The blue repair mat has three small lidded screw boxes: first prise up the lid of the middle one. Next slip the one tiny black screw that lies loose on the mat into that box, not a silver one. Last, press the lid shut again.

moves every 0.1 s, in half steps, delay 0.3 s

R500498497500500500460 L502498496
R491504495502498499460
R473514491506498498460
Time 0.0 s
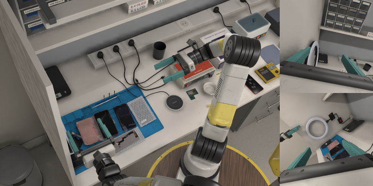C556 R543797473411528463474537589110e605714439 L468775392452513586587502549110e552700304

R448526485511496494500
R427536480514492489472
R413542479516490488500
R410546478519492488500
R409546477519492488500
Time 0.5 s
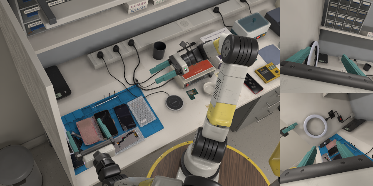C556 R534802471413533462473533591061e603714439 L468775391452514586587502549110e552700304

R409546477519492488500
R409546477519492488500
R410546478519492488500e463514521
R410546478519492488500
R410546478519492488500
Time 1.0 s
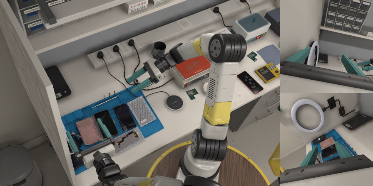C556 R509815465422548461467521592061e593715443 L468775391452514586587502549110e552700304

R409546477519492488500 L502500499
R410546478519492488500
R410546478519492488500
R410546478519492488500
R410546478519492488500
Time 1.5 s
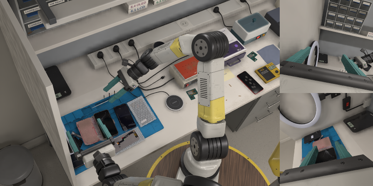C556 R485828460430562464461511592061e580720449 L467775391451514586587502549110e552700304

R410546478518492491500
R410546478518492491500
R413548479519492488500
R421556480517494489500
R431566482511496494500
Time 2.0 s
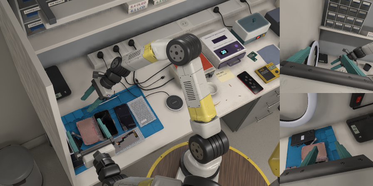C556 R460841455440574469454500589061e558728451 L467775391451514586587502549110e552700304

R452562487506498498500
R474550492
R489528496
R498510497
hold
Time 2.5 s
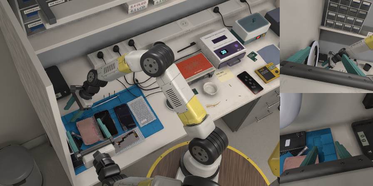C556 R439858450448582475449494586061e535741446 L467775391452514586587502549110e552700304

hold
L502498499
hold
hold
R503496498
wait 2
R502500499
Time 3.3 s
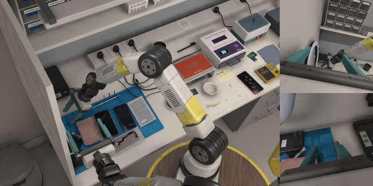C556 R437862449448582476449493586061e533744447 L467775391452514586587502549110e552700304

R501508502
R500518503500502500500
R500522503
R500518500
R500510500500500500500
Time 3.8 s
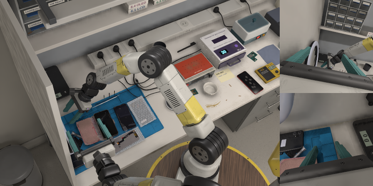C556 R437863450448582476449493586061e533744447 L467775391452514586587502549110e552700304

hold
hold
R503496498500500500494
hold
R502498499
hold
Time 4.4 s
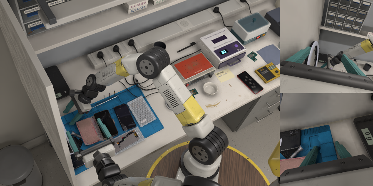C556 R437866450448582476450493586061e531747449 L467775391452514586587502549110e552700304

R502498499500500500494
R502498499500500500494
R503498498500500500494
hold
hold
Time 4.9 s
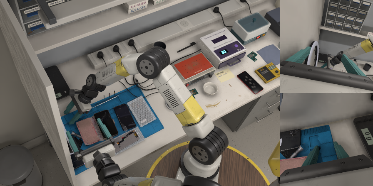C556 R437866450448582476450494586053e532747449 L467775391452514586587502549110e552700304

R503496498491500495500
R502494499481500489500
R502492499480500487500
R502492499484500489500
R502494499488500494500
R500498500491500495508
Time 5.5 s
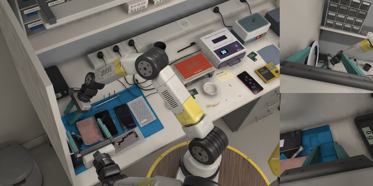C556 R437866450451582470450502586053e530748448 L467775391452514586587502549110e552700304

hold
R502500499
hold
hold
hold
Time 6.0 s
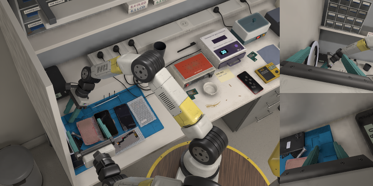C556 R437865450457581461450514585051e527752447 L468775391452514586587502549110e552700304

hold
hold
R500498497
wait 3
R502496499505500504500
R500496500509500505500
R500494500516500508500
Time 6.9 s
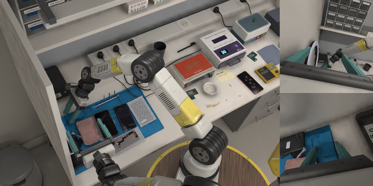C556 R437865450457582461450514585059e527752447 L467775391452514586587502549110e552700304

R502494499523500510500
R500492497527500512500
R502492499530500512500
R502492499531500514500
R502492499531502514500
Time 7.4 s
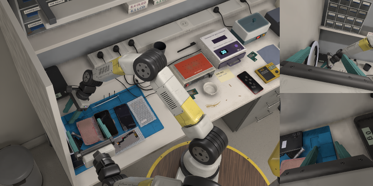C556 R437864450452583471449501586059e529747446 L467775391452514586587502549110e552700304

R502490499530502512500
R500482500530502512500
R500478500529502511500
R500474503525502509500
R493464513514500505500
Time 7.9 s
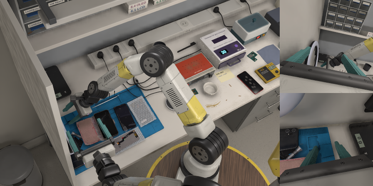C556 R437863450442581495452470582059e535741447 L467775391452514586587502549110e552700304

R486458528504500502500
R478464540
R475476542
R476486538
R485494527
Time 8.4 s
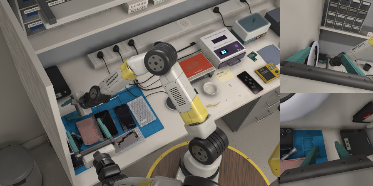C556 R435854454436577510455453576059e538737445 L467775391452514586587502549110e552700304

R504494502497500500500
R520488477493500498500
R533480457489498499500
R541478448486498498460
R537482456486498498460
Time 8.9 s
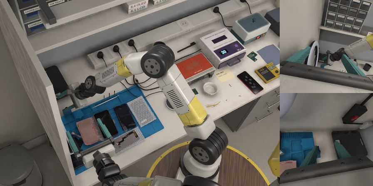C556 R430851462437577509455454576059e535736442 L467775391452514586587502549110e552700304

R526488468489498499460
R514494482
R507496492500500500460
hold
hold
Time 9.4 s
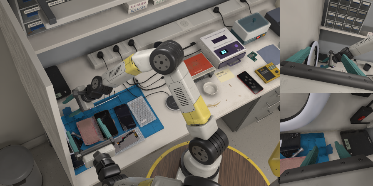C556 R439847451438578499453464581055e542730442 L467775391452514586587502549110e552700304

hold
hold
hold
hold
R512500483500502500500
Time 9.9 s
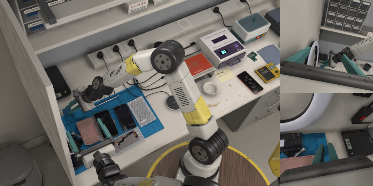C556 R439846450438578499453464581015e543730442 L467775391452514586587502549110e552700304

R525502463500506500500
R536506442501510502500
R547510426501512502500e514494505
R553512419501514502500e505494496
R553512414500512500500e501500502
R545512427489504506500e515524536
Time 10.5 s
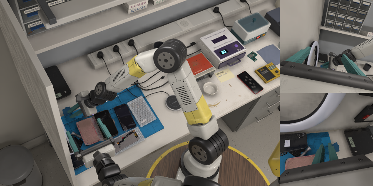C556 R444847442438578502457464582015e546729443 L467775391452514586587502549110e552700304

R539512442479496511500
R535512450472490516500
R532512450471488518500
R531512451469488519500
R529512452469490519500
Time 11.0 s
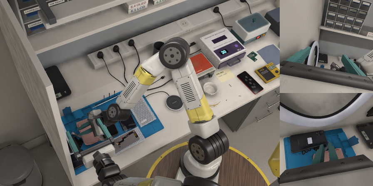C556 R456851422434575500464468588015e551732451 L467775391452514587587502548110e552700304

R527512454470490520500
R524514456472488519500
R515526461471488518500
R504536466472490516500
R500534477480492513500
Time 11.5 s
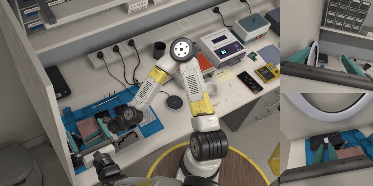C556 R464854409424559474459486590015e567762476 L467775391452514586587502549110e552700304

R497526487487496510500
R497514492494498505500
hold
hold
R503498498
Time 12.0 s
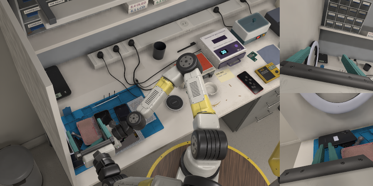C556 R466862402420541457453500588015e580798485 L467775392452514586587502549110e552700304

hold
hold
R503502490500500500494
R503506485
R503510485
R503510488
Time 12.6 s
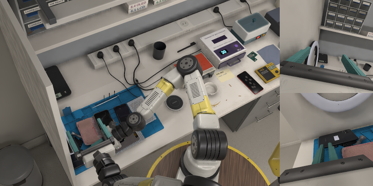C556 R465863402420541457452500588015e580800485 L467775392452514586587502549110e552700304

R500508490
R499508496
hold
R498500501
R498498504
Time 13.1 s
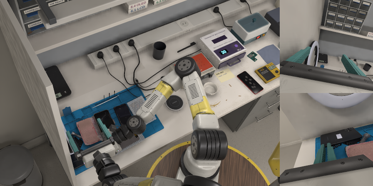C556 R466865399420541456452500588009e579803484 L467775392452514586587502549110e552700304

R496498505
R496498505
R498498504
R500498503500508500500
R500498500500518500500
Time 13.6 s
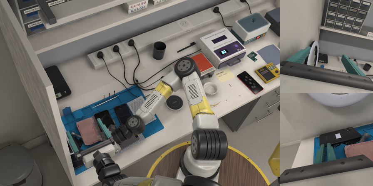C556 R465866400420541457452500588009e579804484 L467775392452514586587502549110e552700304

R499500496500526500500
R499500496500532500500e471536492
R499498496501532502500e467538490
R499498496501526502500e469540489
R498500497500516500500e478528491
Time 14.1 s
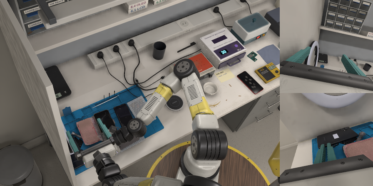C556 R464866401416541464460500592009e577807484 L467775392452514586587502549110e552700304

R498500497e488510497
R499500498e494502499
Re497502500
hold
hold
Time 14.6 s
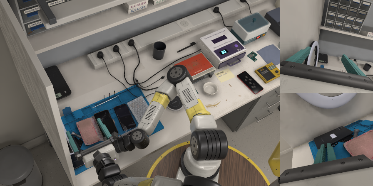C556 R463866400410540483482500598009e571815481 L467775392452514586587502549110e552700304

R499500498
R499500498502500499497
hold
hold
hold
hold
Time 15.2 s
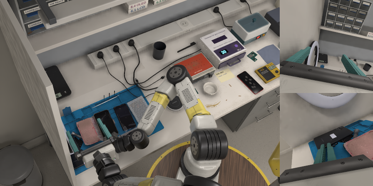C556 R463866400410541483482500598009e571815481 L467775391452514586587502549110e552700304

hold
R500484500
R499468506499500498500
R498454524501500494500
R491448545501500489500
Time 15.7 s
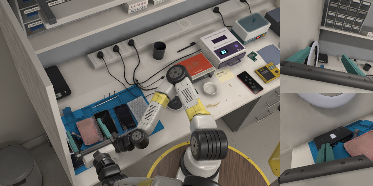C556 R463866400410541483482500598003e571814481 L467775391452514586587502549110e552700304

R477462565504500482500
R462480582506502478500
R453490587505502476500
R451496588503502475500
R451500588505502476500
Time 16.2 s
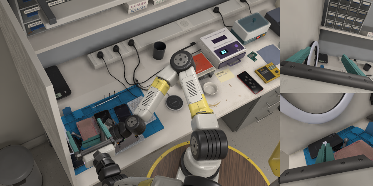C556 R459856412415551485482500598003e571791483 L468775392452514586587502549110e552700304

R453500587505502476500
R457500579505502476500
R461500570504502479500
R465508562505502484500
R469526552504502489500
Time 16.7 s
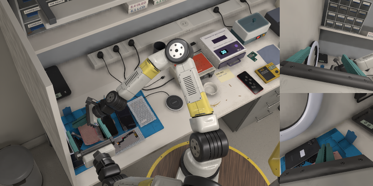C556 R445856437429569488484501599003e560757472 L467775392452514586587502549110e552700304

R480538536
R493536518
R501526504
R502522499
R502516499
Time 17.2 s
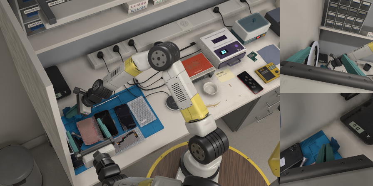C556 R437862451436577490485500599003e542746456 L467775392452514586587502549110e552700304

hold
R502500499
hold
hold
R502498499500500500505
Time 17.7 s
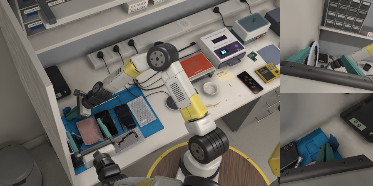C556 R437867451436577490485500599003e542751460 L467775391452514586587502549110e552700304

hold
R500490497
R502476496
R502458499503500500500
R499440506506500501500
R492434516508500501500
R485440529514500502500
R480456536514500502500
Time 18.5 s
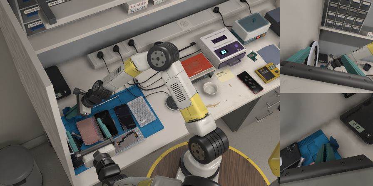C556 R437862451436577491485499599006e542747457 L467775392452514586587502549110e552700304

R480478533
R487494523
hold
hold
hold
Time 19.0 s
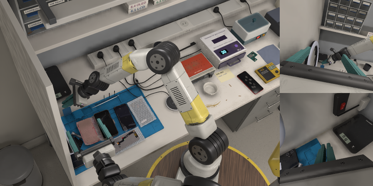C556 R432849459435576498485490598006e539737446 L467775391452514586587502549110e552700304

R502498499
R498498504
R494502515
R492508519503500500500
R493516513
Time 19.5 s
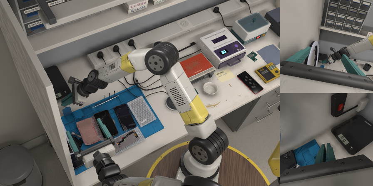C556 R431849460435576498485490598006e538737446 L467775391452514586587502549110e552700304

R498518501
R505512491
R513504480
R518500474
R520498470
